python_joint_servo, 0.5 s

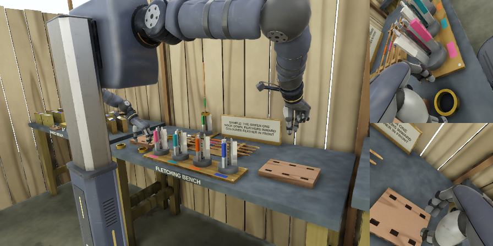R joints -13 84 -17 107 55 -29 31, 449 -454 964, 0 0 -100, 100 7 0, 28, tips 15 26 124, 23 68 125, 7 69 126, -10 40 66, -22 39 59. L joints -5 67 -39 101 95 -35 -72, 315 305 821, 0 0 -100, -32 95 0, 67, tips 15 -6 124, 24 -88 125, 7 -88 125, -10 -40 66, -21 -39 60. Torso joints 842. Base. Camera -421 -744 1221, 70 67 -24, 68 -73 -6
right.servo_j([-0.224, 1.473, -0.291, 1.859, 0.954, -0.513, 0.544])
right.gripper.move(0.028)
right.move_thumb(0.015, 0.026, 0.124)
right.move_index(0.023, 0.068, 0.125)
right.move_middle(0.007, 0.069, 0.126)
right.move_ring(-0.010, 0.040, 0.066)
right.move_little(-0.022, 0.039, 0.059)
left.servo_j([-0.092, 1.163, -0.680, 1.766, 1.666, -0.605, -1.264])
left.gripper.move(0.067)
left.move_thumb(0.015, -0.006, 0.124)
left.move_index(0.024, -0.088, 0.125)
left.move_middle(0.007, -0.088, 0.125)
left.move_ring(-0.010, -0.040, 0.066)
left.move_little(-0.021, -0.039, 0.060)
torso.move(0.842)
base.move(0.000, 0.000, 0.000)

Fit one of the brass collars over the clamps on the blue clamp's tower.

right.move_thumb(0.015, 0.025, 0.124)
left.servo_j([-0.082, 1.050, -0.692, 1.629, 1.677, -0.611, -1.380])
left.gripper.move(0.057)
left.move_thumb(0.015, -0.012, 0.124)
left.move_index(0.024, -0.083, 0.125)
left.move_middle(0.007, -0.083, 0.125)
